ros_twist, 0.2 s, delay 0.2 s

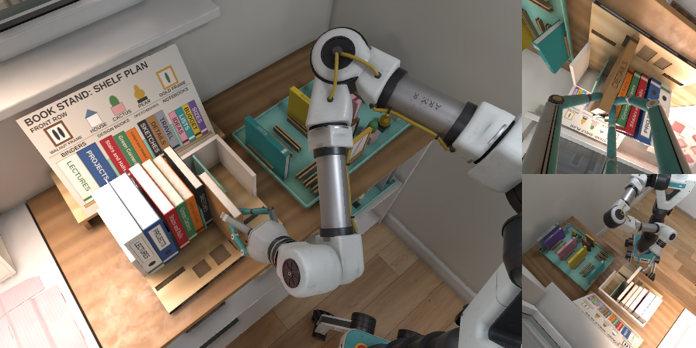R 536 -115 209, 67 -41 -62, 53 85 0, 13, tips 0 -20 198, 4 9 196, -3 9 195. Base. Camera 350 214 1007, 18 -49 -85, -94 -34 0

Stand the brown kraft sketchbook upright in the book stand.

twist: {linear: {x: 0.000, y: 0.000, z: 0.000}, angular: {x: 0.00, y: 0.00, z: 0.00}}
gripper: {position: 0.045}
thumb: {thumb_x: 0.000, thumb_y: -0.127, thumb_z: 0.035}
index: {index_x: 0.120, index_y: 0.070, index_z: 0.057}
middle: {middle_x: -0.125, middle_y: 0.067, middle_z: 0.058}
cmd_vel: {linear: {x: 0.000, y: 0.000}, angular: {z: 0.00}}
